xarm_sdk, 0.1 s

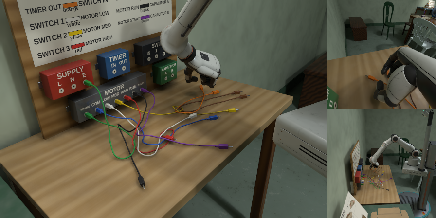R 688 52 52, 45 -14 -88, -32 -95 -1, 10, tips 24 44 154, 25 90 156, 9 62 105, -14 57 94, -30 55 85. Base. Camera -189 637 497, 79 -37 -48, -44 -90 -4
arm.set_servo_cartesian([688.0, 52.0, 51.6, -179.1, -28.1, -19.1])
arm.set_gripper_position(63)
arm.move_thumb(24.4, 44.4, 154.3)
arm.move_index(25.2, 89.8, 156.0)
arm.move_middle(9.1, 61.7, 105.0)
arm.move_ring(-14.2, 57.0, 93.9)
arm.move_little(-30.1, 55.3, 84.7)
base.move(0.0, 0.0, 0.0)

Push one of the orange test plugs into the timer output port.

arm.set_servo_cartesian([687.7, 42.3, 43.7, -180.1, -28.6, -20.2])
arm.set_gripper_position(61)
arm.move_thumb(24.3, 44.5, 154.3)
arm.move_index(25.2, 89.5, 155.9)
arm.move_middle(9.1, 61.8, 105.2)
arm.move_ring(-14.3, 57.1, 94.1)
arm.move_little(-30.5, 55.3, 84.9)
base.move(0.0, 0.1, 0.0)
